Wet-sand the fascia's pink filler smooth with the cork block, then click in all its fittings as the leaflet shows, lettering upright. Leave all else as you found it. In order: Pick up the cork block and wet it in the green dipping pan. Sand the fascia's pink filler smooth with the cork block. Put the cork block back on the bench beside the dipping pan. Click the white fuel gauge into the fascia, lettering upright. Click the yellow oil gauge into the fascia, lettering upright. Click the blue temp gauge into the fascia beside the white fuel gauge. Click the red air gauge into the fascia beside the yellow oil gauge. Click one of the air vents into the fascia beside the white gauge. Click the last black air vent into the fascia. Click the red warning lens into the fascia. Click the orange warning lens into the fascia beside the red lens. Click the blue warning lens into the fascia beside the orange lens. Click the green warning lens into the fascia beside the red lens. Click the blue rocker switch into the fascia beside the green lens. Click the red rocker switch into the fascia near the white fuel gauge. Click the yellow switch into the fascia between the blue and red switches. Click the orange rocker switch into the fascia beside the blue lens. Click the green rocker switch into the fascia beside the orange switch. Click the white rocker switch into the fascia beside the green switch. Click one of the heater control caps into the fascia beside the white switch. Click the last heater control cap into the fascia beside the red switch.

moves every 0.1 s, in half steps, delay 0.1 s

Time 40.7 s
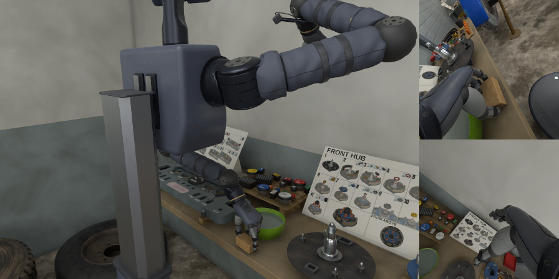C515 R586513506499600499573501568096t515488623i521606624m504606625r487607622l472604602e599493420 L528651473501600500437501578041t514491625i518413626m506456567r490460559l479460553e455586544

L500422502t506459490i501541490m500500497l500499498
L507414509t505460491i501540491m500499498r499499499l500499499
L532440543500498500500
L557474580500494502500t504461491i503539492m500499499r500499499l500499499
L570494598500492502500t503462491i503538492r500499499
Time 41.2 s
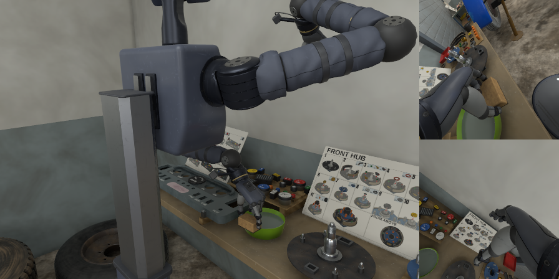C515 R585513505500600499573501568096t515488623i521606624m504606625r487607622l472604602e599493420 L535635482501600500435500576042t517491625i515413626m506455563r490458557l478459551e459581551

L570502598500494500500
L557512580500494500500t501462491r500499499
L539526555
L518542529
L505554510t501463492i503537493
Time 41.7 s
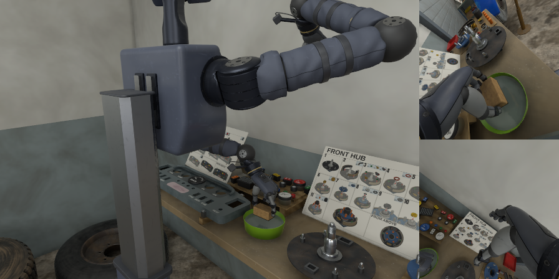C515 R586513506499600499573501568096t515488623i521606624m504606625r487607622l472604602e599493420 L548640500500600500432500573042t517491625i515413626m506455563r490457556l478458551e465576555

L500546498
L500532498
L500516502t501464493i504536494
L498504500500498498500
Lt501461491i505539492
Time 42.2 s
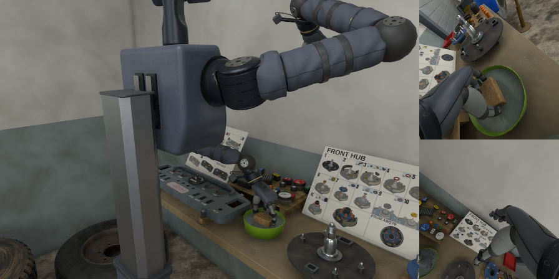C515 R586513506499600499573501568096t515488623i521606624m504606625r487607622l472604602e599493420 L548648500501600500432500573042t517491625i514413626m506455563r490457556l478458551e465578553

hold
L500498500t502460491i504540491
L500482500
L500464500
L500452500
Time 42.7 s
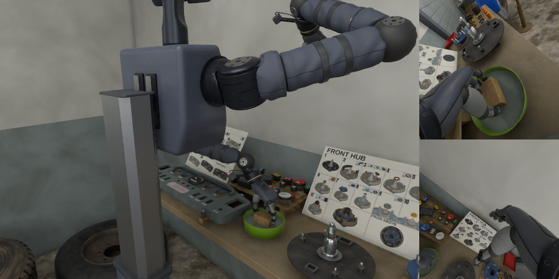C515 R586513506499600499573501568096t515488623i521606624m504606625r487607622l472604602e599493420 L548644500501600500432501573042t516491625i516413626m506455563r490457556l478458551e464577554

L498450502
L487454509e492480527
L470460523500502502500
L443470543
L419480559500502500500
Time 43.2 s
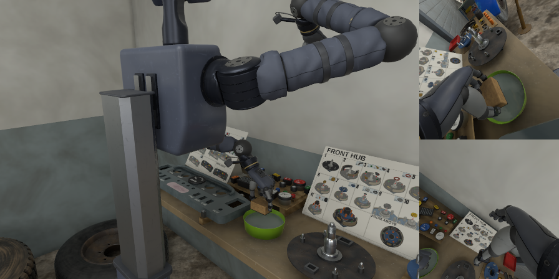C515 R586513506499600499573501568096t515488623i521606624m504606625r487607622l472604602e599493419 L542633505500600500432500573042t516491625i516413626m506455563r490457556l478458551e458572562

L403484568500502500500
L402482570500504502500
L402484572
L402486572
L402490570498502500500
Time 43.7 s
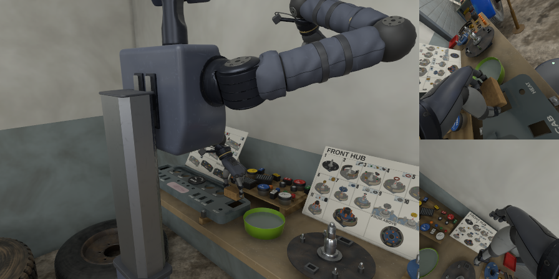C515 R586513506499600499573501568096t515488623i521606624m504606625r487607622l472604602e599493420 L515628525500600501434500575042t516491625i516413626m506455563r490457556l478458551e430559573

L402494570498504500500
L400498571500504502500
L398502571
L400508571
L400512571500502502500
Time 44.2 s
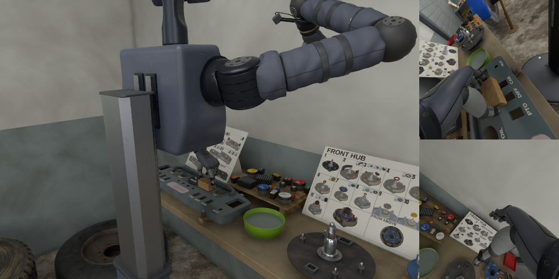C515 R586513506499600499573501568096t515488623i521606624m504606625r487607622l472604602e599493419 L488628545500600500435500576042t516491625i516413626m506455563r490457556l478458551e406542574

L401514568
L405516564500502500500
L420518557500502500500
L437520543
L466522525
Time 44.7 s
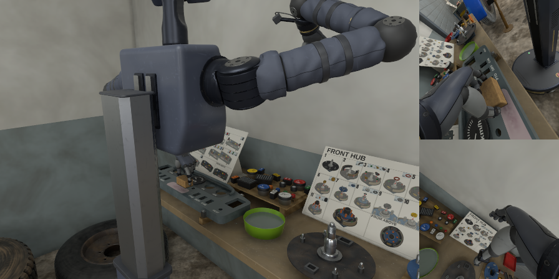C515 R586513506499600499573501568096t515488623i521606624m504606625r487607622l472604602e599493419 L465633561500600500436500577042t516491625i516413626m506455563r490457556l478458551e395532571

L487524509
L500516500
hold
L500500498
Lt504460491i503539491
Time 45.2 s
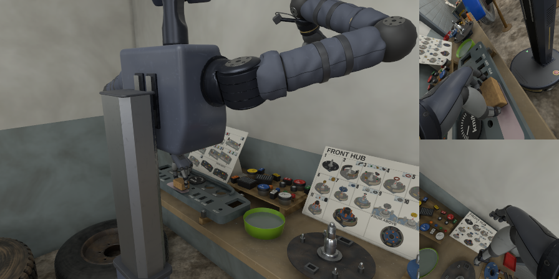C515 R586513506499600499573501568096t515488623i521606624m504606625r487607622l472604602e599493420 L464636562500600501436500577042t516491625i516413626m506455563r490457556l478458551e396533571

L498502500
L500516500
L496532504
L474528530t503462491i502537492
L451518558t501463492
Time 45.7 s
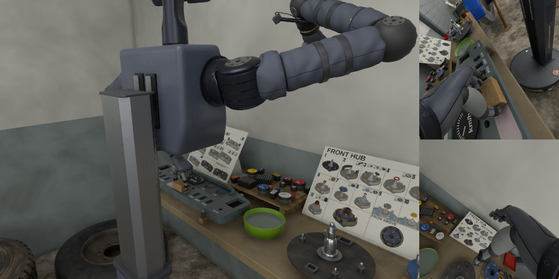C515 R586513505499600499573501568096t515488623i521606624m504606625r487607622l472604602e599493420 L462639564500600500436500577041t517490624i515412625m506455563r490457556l478458551e396535571

L445514563t500467493i503536494
L460506548t500470494i505536495
L489506513t500472495i505535496
L517508483t501475496i504534496
L542510450
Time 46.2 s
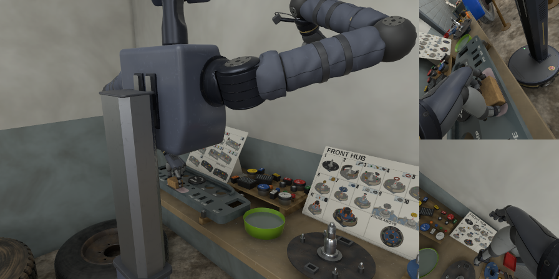C515 R585513506500600499573501568096t515488623i521606624m504606625r487607622l472604602e599493420 L456640572500600500436500577042t515491624i515413625m506455563r490457556l478458551e395534570

L556510431t502468494i503532495
L551508438t502463493i502532495
L535508457t503459492i502534494
L507508491t503459491i503535493
L480508524t503460492
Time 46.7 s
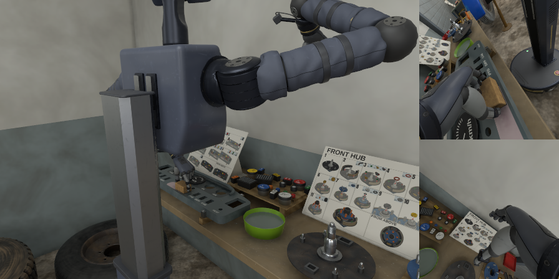C515 R586513505499600499573501568096t515488623i521606624m504606625r487607622l472604602e599493420 L466640560500600500436500577042t515492624i514414625m506455563r490457556l478458551e397537571

L454508552t503462492
L441508567t503464493i505536494
L447508563t503466494i504534495
L462510545t502467494i503533495
L489510511t503468494
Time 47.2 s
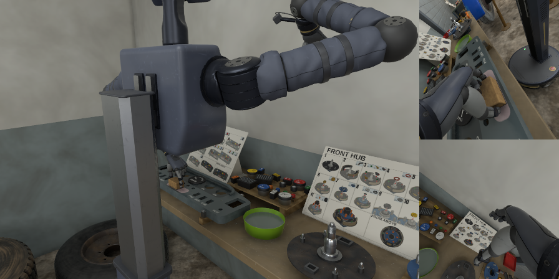C515 R586513505499600499573501568096t515488623i521606624m504606625r487607622l472604602e599493419 L455640573500600500436500577042t515491624i514413625m506455563r490457556l478458551e395535570

L516510479t503467494
L540510448
L554508431t502467495i504531496
L551508438
L535508459
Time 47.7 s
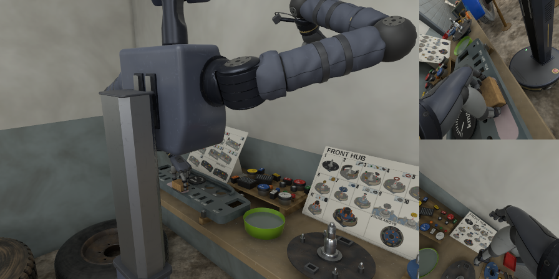C515 R586513505499600499573501568096t515488623i521606624m504606625r487607622l472604602e599493420 L465640562500600501436499577043t516492624i515414625m506455563r490457556l478458551e397537570

L505508492t502467495i503529496
L485508515t502457492i503532493
L460508546t503455491i504536491
L443508565i504543489
L447508563t503460492i504540491
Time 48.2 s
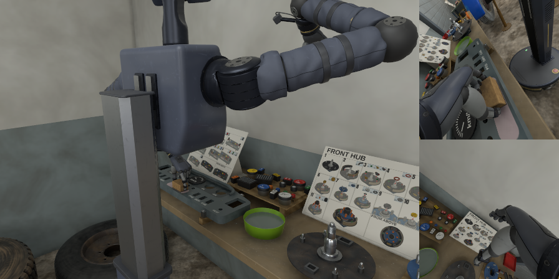C515 R586513505499600500573501568096t515488623i521606624m504606625r487607622l472604602e599493419 L459640568500600501436500577043t515493624i515415625m506455563r490457556l478458551e395536570

L460508546t503461492i504538492
L489510513t503463493i505536493
L514510481t503467494i503536493
L542510448
L554510431t502467494i502533494
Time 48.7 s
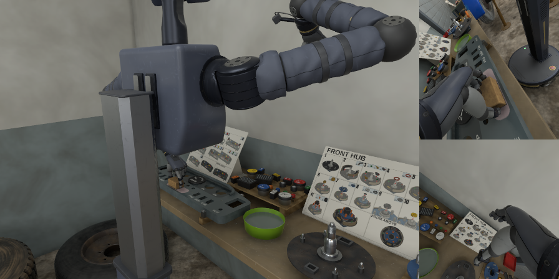C515 R585513506500600499573501568096t515488623i521606624m504606625r487607622l472604602e599493420 L459641569500600501436499577043t515493624i516415625m506455563r490457556l478458551e395536570

L549508438t502467495i502531495
L534508455t502468496i502530496
L507508489t502469496i503528496
L480508522t502470496
L454510552t502469496i503530496
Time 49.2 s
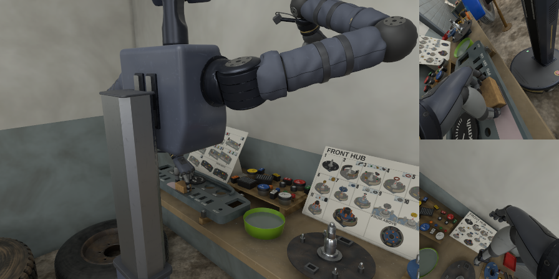C515 R586513505499600499573501568096t515488623i521606624m504606625r487607622l472604602e599493420 L465640561500600500436500577043t515493624i514414625m506455563r490457556l478458551e396538570

L442510569t502467495i504535494
L445508565t502466495i504537493
L462508545t502464493i505540491
L489510511t503463493
L516510479i505538492
